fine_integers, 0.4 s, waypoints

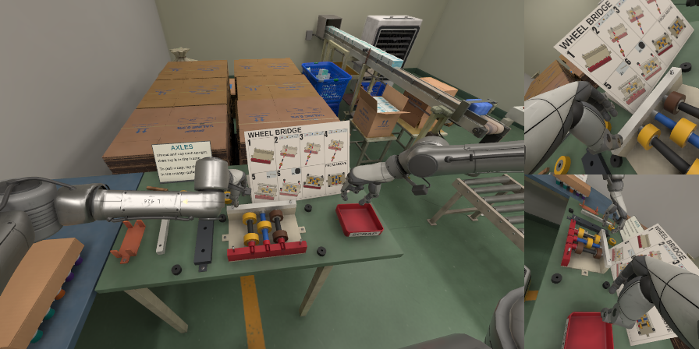R 500 -376 153, 0 0 -100, 56 83 0, 18, tips 15 27 134, 16 75 136, 7 47 80, -11 43 71. L 604 -21 115, -1 -1 -100, -92 39 1, 35, tips 14 -25 134, 25 -76 136, 7 -76 135, -11 -44 71. Base. Camera 137 -17 664, 71 -13 -69, -18 -98 0
49987,-37625,15286,9186,30014,7,1772,1473,2703,13378,1622,7501,13559,684,4688,8018,-1055,4326,7137,60386,-2148,11490,17299,-26082,5,3457,1439,-2528,13428,2503,-7594,13565,669,-7614,13515,-1089,-4360,7100,0,0,0

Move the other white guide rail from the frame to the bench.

49969,-37661,15310,9185,30017,-3,1741,1422,2701,13374,1609,7435,13551,677,4704,8045,-1057,4325,7146,59642,-9682,9316,21258,-23134,-86,3494,1457,-2448,13429,2506,-7634,13581,668,-7615,13512,-1089,-4359,7035,-2,0,-2
